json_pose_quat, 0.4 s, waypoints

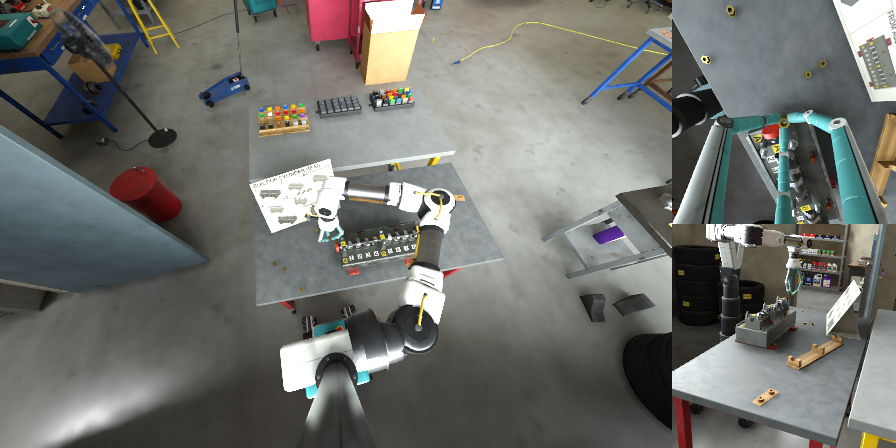R 458 -84 195, 0 0 -100, 61 -79 0, 12, tips 0 -12 199, 10 6 200, -12 7 199. Base. Camera 45 -21 1137, 45 -10 -89, -23 -97 0
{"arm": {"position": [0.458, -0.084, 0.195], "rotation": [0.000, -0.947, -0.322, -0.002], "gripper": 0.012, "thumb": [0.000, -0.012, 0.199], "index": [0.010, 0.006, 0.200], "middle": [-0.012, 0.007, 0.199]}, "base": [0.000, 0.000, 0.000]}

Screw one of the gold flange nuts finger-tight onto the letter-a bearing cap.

{"arm": {"position": [0.454, -0.118, 0.213], "rotation": [0.001, -0.735, -0.678, 0.000], "gripper": 0.000, "thumb": [0.000, 0.000, 0.195], "index": [-0.007, -0.004, 0.192], "middle": [0.004, -0.003, 0.192]}}
